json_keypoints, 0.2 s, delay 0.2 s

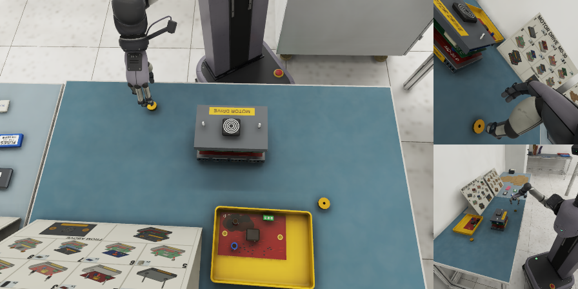R 255 -454 107, 1 0 -100, 86 -52 0, 51, tips 12 8 105, 20 71 105, 5 71 105, -8 34 55. Base. Camera 711 -471 775, -34 13 -93, 47 88 -5
{"arm": {"points": [254.0, -454.4, 227.2, 224.5, -435.6, 107.1, 285.3, -472.2, 107.4], "thumb": [12.3, 7.6, 104.6], "index": [20.1, 71.2, 105.4], "middle": [5.4, 71.1, 105.2], "ring": [-8.2, 34.0, 55.4]}, "base": [0.0, 0.0, 0.000]}

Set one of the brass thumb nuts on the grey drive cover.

{"arm": {"points": [236.4, -466.3, 172.8, 206.0, -447.8, 52.8, 267.0, -484.7, 52.8], "thumb": [12.4, 7.1, 104.6], "index": [20.1, 71.4, 105.4], "middle": [5.4, 71.5, 105.3], "ring": [-8.2, 34.0, 55.5]}}
